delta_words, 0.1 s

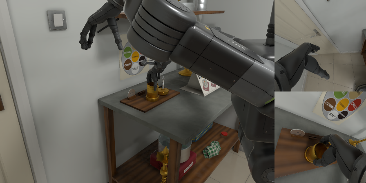R 89 433 1128, 0 100 0, -32 0 95, 65, tips 15 7 125, 23 86 126, 6 87 126, -10 40 66, -21 39 60. L -113 121 692, 0 100 0, 97 0 -25, 96, tips 15 12 123, 21 -106 124, 4 -106 125, -13 -107 122, -28 -104 102. Base. Camera 530, 0 38 92, 100 0 0

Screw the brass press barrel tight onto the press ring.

R right 0 tipaway 0 close 21t505552483i499472495m499473492r500500498l500500497 L right 0 B500500500
